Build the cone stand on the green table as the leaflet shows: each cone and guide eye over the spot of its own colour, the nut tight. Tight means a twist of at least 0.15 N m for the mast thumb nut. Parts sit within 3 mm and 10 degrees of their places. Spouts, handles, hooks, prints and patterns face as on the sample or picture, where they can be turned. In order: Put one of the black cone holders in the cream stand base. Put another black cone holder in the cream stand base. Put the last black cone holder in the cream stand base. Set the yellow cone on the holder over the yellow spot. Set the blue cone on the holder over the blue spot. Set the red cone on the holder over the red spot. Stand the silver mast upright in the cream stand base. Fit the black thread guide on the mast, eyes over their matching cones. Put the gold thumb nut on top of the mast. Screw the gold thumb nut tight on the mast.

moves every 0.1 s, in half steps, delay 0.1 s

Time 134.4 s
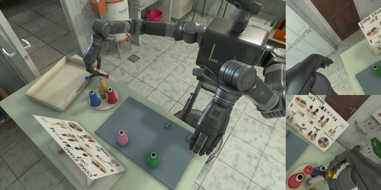C551 R435675430500600501430500428015t513530624i525560626m507560625r490540561l479540555e489658508 L545642319500600500556500583096t515512623i521394624m504394625r487393622l472396602e621642348

R503496500500618500500
R503496500500618500500t505524492r500501497l500501498
R503496500500612500500
R503496500500594500500
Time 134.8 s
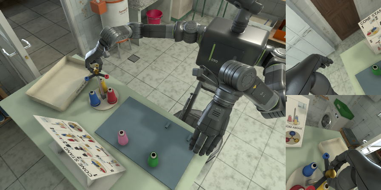C551 R435675430500600500400500490015t513530624i524560626m506560625r490540559l478540553e487659499 L545642319500600500556500583096t515512623i521394624m504394625r487393622l472396602e620642348

R504496501501568498500r500501499l500501498
R506496502501536498500
Re498492489
Rt506524491i497485494r500501499
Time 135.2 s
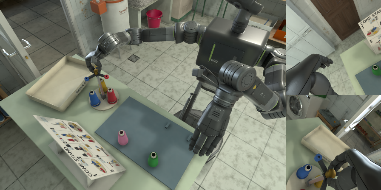C551 R435675430500600500408500540015t514530624i524561626m506560625r490541557l478542551e485660487 L545642319500600500556500583096t515512623i521394624m504394625r487393622l472396602e621642348

hold
R503496500t505522493i498486495m499492497
Rt501510498i499493498m500497499
Rt499500500i500499500m500501500r500499501
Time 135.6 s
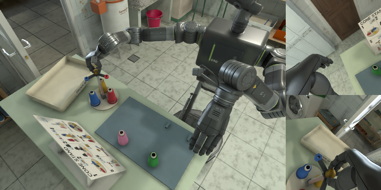C551 R435675430500600500408500540015t515530625i524561626m506559625r490542556l478542551e485659487 L545642319500600500556500583096t515512623i521394624m504394625r487393622l472396602e620642348

R502498501t499499500i500501500
Rt499499500i500502500m500502500
R503498502500484500500t500498500i500502500m500502500
R503498502500460500500t500497500i499504500m500504500
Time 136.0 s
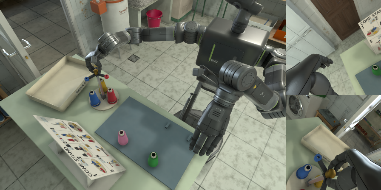C551 R435675430500600500408500540019t514528625i524563626m506561625r490541557l478542551e485659487 L545642319500600500556500583096t515512623i521394624m504394625r487393622l472396602e620642348

R503498502500428500500t501495499i499507499m500506500r500500502l500498504
R503498502500404500500t501498499i500505499r500499506l500499503
R504496501500388500500m500503500l501498505
R504496501500382500500t500501500i501500500r500500503l501499503
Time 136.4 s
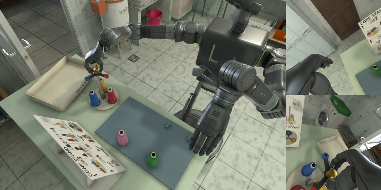C551 R435675430500600501401501487029t515524624i524569625m506567625r490540561l478540554e487659498 L545642319500600500556500583096t515512623i521394624m504394625r487393622l472396602e620642348

R503496500497382500500i500499500r500500502
R503496500497384500500r500500502l500500502
R503496500497386500500
R503496500498388499500r500500502l500500502e489504460
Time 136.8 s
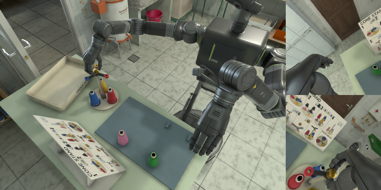C551 R435675430500600501441501419029t515525624i524568625m506568625r490540564l478539557e489658508 L545642319500600500556500583096t515512623i521394624m504394625r487393622l472396602e620642348

R503496500498386499500
R503496500499388502500l501500502
R503498500499396502500
R503496500499414502500
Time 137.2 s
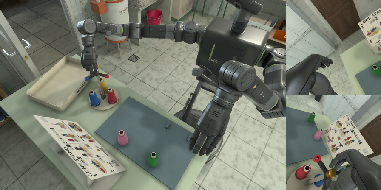C551 R435675430500600500514500401028t515525624i524568625m506568625r490540566l479539559e486658496 L545642319500600500556500583096t515512623i521394624m504394625r487393622l472396602e620642348

R504496501502442501500t500505500i500495500m500495500
R506496502502472501500
R505496503i500495500m500495500
Rt500504500i500495500m500495500
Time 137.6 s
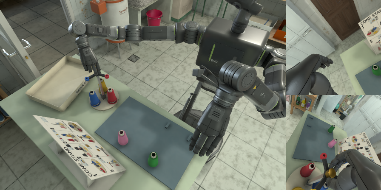C551 R435675430500600500547500412020t515529624i524564626m506564625r490540566l479539560e485653480 L545642319500600500556500583096t515512623i521394624m504394625r487393622l472396602e621642348

R503498502502510501500t500499500i500499500m500495500
R503498500502532501500m500495500
R502498501500560500500t501506499i499496499m500499499e503530576
R503498502500586500500t502516496i499492498m500496497r500500498l500500498
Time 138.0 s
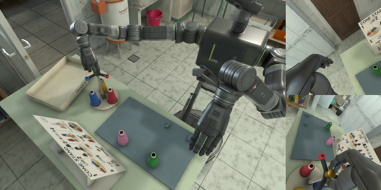C551 R434675430500600501534501406019t514527625i524563626m506559626r490540566l479539560e485654483 L545642319500600500556500583096t515512623i521394624m504394625r487393622l472396602e621642348

R505498503500604500500t502521494i499490497m500494496r500500497
R506496502499612502500t503520493i498489496m499492496l501500497
R506496499497614500500t503522492i498487496m499491496r500500497
R505496496497614500500r500500497l501500497
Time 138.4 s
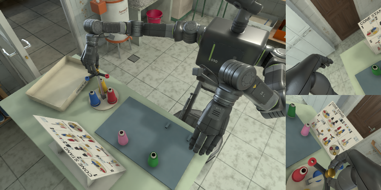C551 R435675430500600501464501407015t514531624i524562626m506560625r490540563l479539557e488658503 L545642319500600500556500583096t515512623i521394624m504394625r487393622l472396602e621642348

R504496498499612502500m500491496
R503496500500616500500t504521493i497487495r500500497l500500498
R503496500500620500500t505521493l500500498e487506452
R503496500500622500500r500501497l500500498
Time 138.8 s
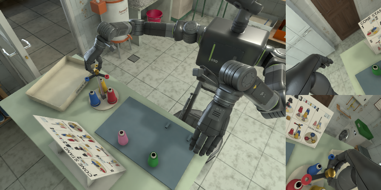C551 R435675430500600500409500459014t513532624i525562626m506559625r491540560l479539554e489658507 L545642319500600500556500583096t515512623i521394624m504394625r487393622l472396602e621642348

R503496500500616500500
R504496501500594500500r499501498l500501498
R504496501500570500500t503515495i498490497m500494497l500501499
R504496501501538498500t501504499i499497499m500498499r500500501l500500501
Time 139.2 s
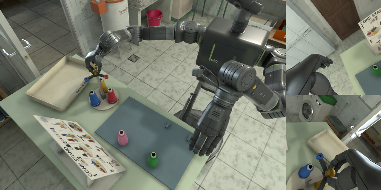C551 R435675430499600500404500529014t514531624i525562626m506559624r490541557l479540552e486660491 L545642319500600500556500583096t515512623i521394624m504394625r487393622l472396602e621642348

Rt500499500i500501500m500501500
Rt500499500i500502500m500501500
R503498502500494500500t500499500i500502500m500502500
R504498501500474500500t500498500i500502500m500502500
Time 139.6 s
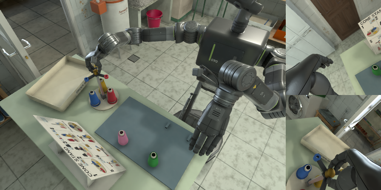C551 R435675430500600500408500540018t514529624i525564626m506561625r491541558l479540553e485660486 L545642319500600500556500583096t515512623i521394624m504394625r487393622l472396602e621642348

R504498501500448500500t500495500i500505500m500507500r500499501l500500501
R503496502500418500500t501496500i499504500r500500503l500500503
R503496502500396500500t501498500r500500504l500500503e514486588
R503496502500382500500r500500503l500500503
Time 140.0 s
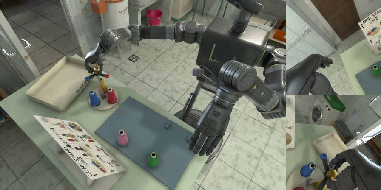C551 R435675430500600500400500499028t514525624i524568626m506567625r491540560l478540555e486660495 L545642319500600500556500583096t515512623i521394624m504394625r487393622l472396602e621642348

R504496501500382500500l500500503
R503496500497382500500r499500502l500500502
R503496500497386500500l500500502
R502496501498386499500r500500502
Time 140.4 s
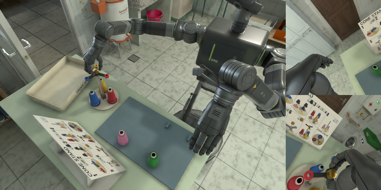C551 R435675430500600501425501434028t515525624i524569626m506568625r490540563l478540558e489657508 L545642319500600500556500583096t515512623i521394624m504394625r487393622l472396602e620642348

R503496500498386499500r500500502
R503496500498386499500r500500502
R503498500499388502500
R503498500499402502500
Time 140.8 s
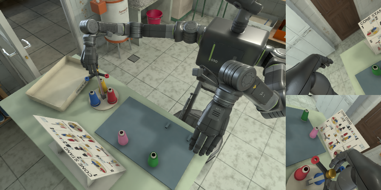C551 R435675430501600500503500400028t515525624i524569626m506568625r490540566l478540559e487658499 L545642319500600500556500583096t515512623i521394624m504394625r487393622l472396602e620642348

R504496501499424502500t500501500i500497499m500499500
R506496502502454501500t500505500i500494499m500496500
R505496503502482501500i500495500
Rt500504500i500496500m500496500
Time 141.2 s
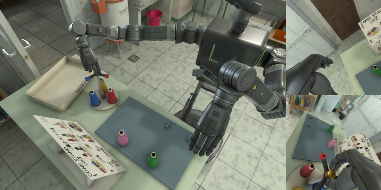C551 R435675430500600500547500412023t515528624i524565625m506566625r490540566l478540559e485653481 L545642319500600500556500583096t515512623i521394624m504394625r487393622l472396602e621642348

Rt500504500i500496500m500496500
R503498500500518500500t500499500i500501500m500496500
R503498500500542500500i500501500m500496500e503526556
R504498501502572501500t501504499i499498499m500500499
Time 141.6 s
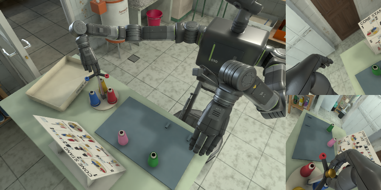C551 R435675430500600500544500410019t514529625i524563626m506562625r490540566l478540559e485653481 L545642319500600500556500583096t515512623i521394624m504394625r487393622l472396602e621642348

R505498503500596500500t502514496i499493498m500497498r500500498l501500499
R506496502499608502500t503522493i498489497m500493496r500500497l501500497
R504496501499614502500t503523492i498487496m499490496r500500497e522496591
R506496499499614502500r500500497l501500498
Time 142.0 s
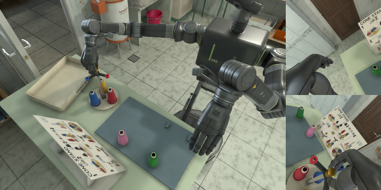C551 R435675430500600501476501403015t514532624i524563625m506561624r490540564l479540557e487659501 L545642319500600500556500583096t515512623i521394624m504394625r487393622l472396602e621642348

R504496498497614500500t503521493r500500497l501500498
R504496498497614500500m500494498l500500498
R503496500498616499500i498486496r500500497l500500498
R503496500500620500500
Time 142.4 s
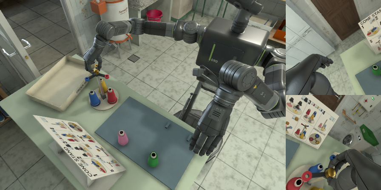C551 R435675430500600500414500448014t514532624i524563625m505559624r490540561l479540555e489657508 L545642319500600500556500583096t515512623i521394624m504394625r487393622l472396602e621642348

R503496500500620500500m500494497r500501497l500501498
R504496498500608500500e484506411
R503496500500586500500
R504496501501556498500i497486495r500501499l500501498
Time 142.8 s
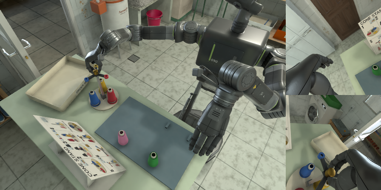C551 R435675430499600499403500522014t514532624i525563626m506559624r490541558l478541553e486660494 L545642319500600500556500583096t515512623i521394624m504394625r487393622l472396602e620642348

R506496502501528498500
hold
Rt505520493r499501499
hold
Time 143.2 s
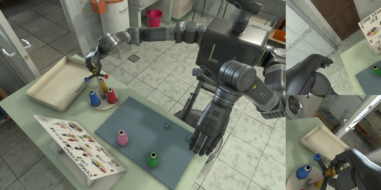C551 R435675430500600500408500540014t514532624i524563626m506559624r490542557l478542551e485659487 L545642319500600500556500583096t515512623i521394624m504394625r487393622l472396602e621642348

hold
R503496500t503516495i498489496m500496498r500501500
Rt501505499i499496499m500499500r501500500
Rt500499500i500501500m500501500
R503496502500496500500t500499500i500501500m500501500r500499500
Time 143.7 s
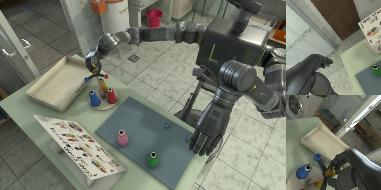C551 R435675430500600500408500540015t514531624i525564626m506559624r490542556l478542551e485659487 L545642319500600500556500583096t515512623i521394624m504394625r487393622l472396602e621642348

R503498502500476500500t500499500i500502500m500502500
R503498502500452500500t500498500i500502500m500502500
R503498502500422500500t500496500i500505500m500506500r500500501l500499501
R503496502500398500500i499503500m500507501r500498503
